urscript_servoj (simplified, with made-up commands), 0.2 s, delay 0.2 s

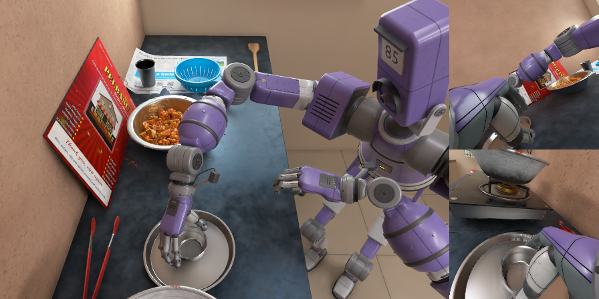R joints -32 132 59 77 121 -40 11, 669 -218 878, -7 34 -94, 98 21 0, 96, tips 15 -12 123, 21 106 124, 4 106 126, -13 106 122. L joints 111 33 -65 136 -137 52 -123, 419 -119 981, 19 -59 -79, -48 64 -60, 38, tips 15 -21 124, 21 -73 125, 4 -73 126, -13 -74 122. Torso joints 262. Camera 899 128 1652, -49 -49 -72, -71 71 1
right: servoj([-0.5607, 2.3020, 1.0344, 1.3472, 2.1056, -0.6909, 0.1944])
right: rq_move(0)
right: set_thumb([0.015, -0.012, 0.123])
right: set_index([0.021, 0.106, 0.124])
right: set_middle([0.004, 0.106, 0.126])
right: set_ring([-0.013, 0.106, 0.122])
left: servoj([1.9340, 0.5734, -1.1367, 2.3706, -2.3830, 0.9074, -2.1552])
left: rq_move(155)
left: set_thumb([0.015, -0.021, 0.124])
left: set_index([0.021, -0.073, 0.125])
left: set_middle([0.004, -0.073, 0.126])
left: set_ring([-0.013, -0.074, 0.122])
set_torso([0.262])

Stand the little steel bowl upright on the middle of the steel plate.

right: servoj([-0.5441, 2.3009, 1.0422, 1.3347, 2.1158, -0.7193, 0.1863])
right: set_ring([-0.013, 0.107, 0.122])
left: rq_move(153)
